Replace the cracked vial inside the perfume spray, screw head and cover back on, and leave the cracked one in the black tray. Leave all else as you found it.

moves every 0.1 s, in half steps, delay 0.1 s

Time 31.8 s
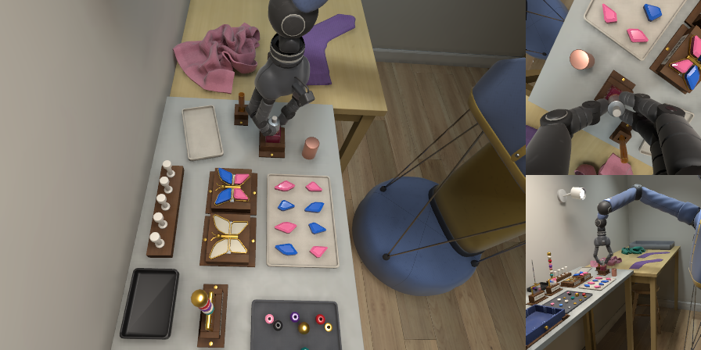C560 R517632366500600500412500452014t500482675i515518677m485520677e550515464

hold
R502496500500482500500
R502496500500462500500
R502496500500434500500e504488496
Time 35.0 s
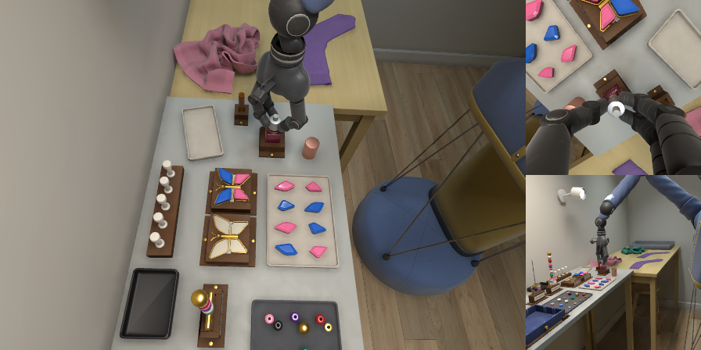C560 R517632365500600500419500558014t500482675i515518677m485520677e571477437

R502498500500452500500t500510496i500492497m500490497e471538540
R502498500t500499500i500501500m500501500e476532530
R504496498500502500500t500498500i500502500m500502500e482526521
R504496496500510500500t500498500i500503500m500503500e482526519
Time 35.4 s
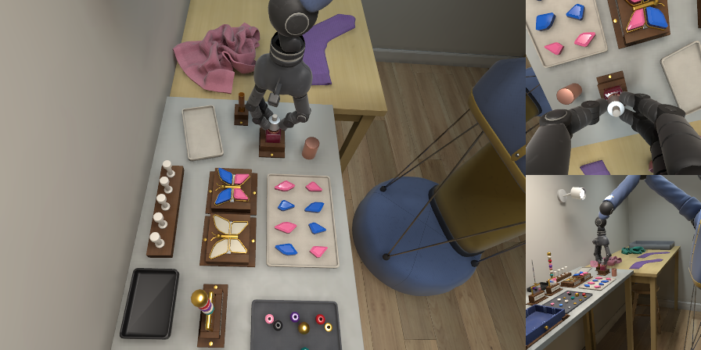C560 R517632365500600500406500534018t500480676i515520677m485521678e566482444

R502498496500530500500t500497500i500503500m500503500e467552539
R500498496500558500500t500494500i500505500m500505500e458568551
R500500500500582500500t500494500i500505500
R502498498500594500500m500502500
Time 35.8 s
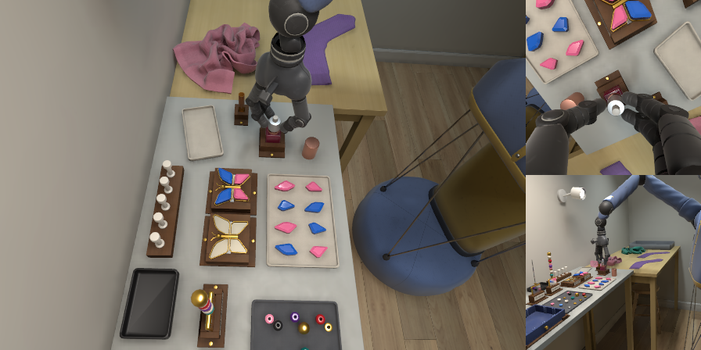C560 R517632365500600500420500560026t500476676i515523677m485525678e562490450

R502496494500598500500t500498501i500502501
R500496494500602502500
R500498496500602500500e483530511
R500498498500602500500
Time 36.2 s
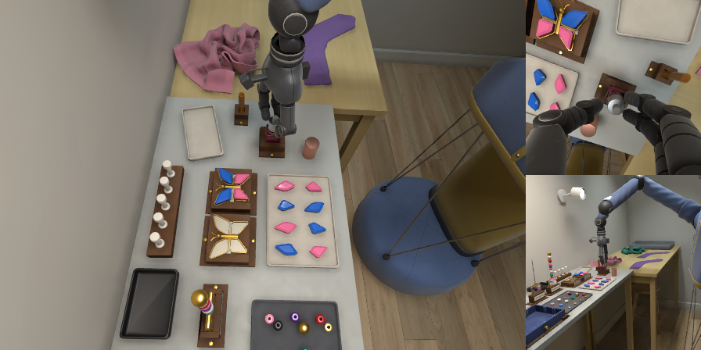C560 R517631365500600500481500598032t500472677i515526678m485527678e557498455

R500498500500602500500
R500498500500602500500
R500498500500600500500e487528509
R502498498502600500500
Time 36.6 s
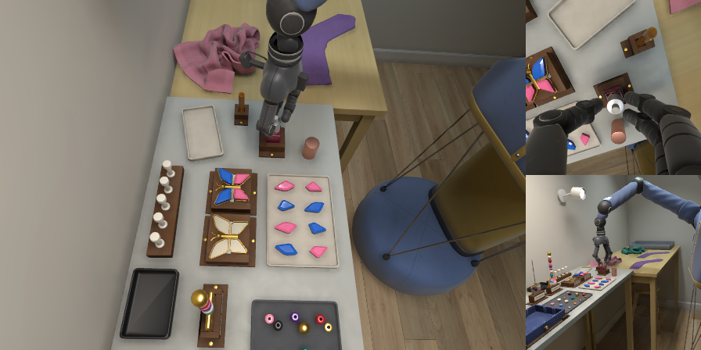C560 R516631365501600500552500585032t500472677i515526678m485527678e555504459

R502496498502602502500
R500498500500602502500e487530513
R500498502500602500500
R502498500500602500500e489526511
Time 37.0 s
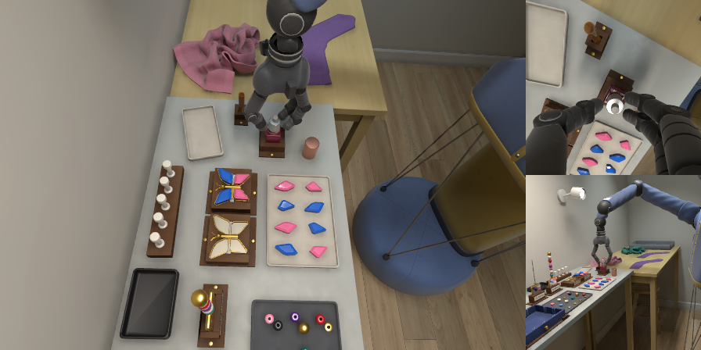C560 R515632366500600500596500527032t500472677i515526678m485527678e552509461

R504498500500600500500
R504496500500600500500
R502498500500600500500e491526509
R502500500500598500500t500501500i500499500
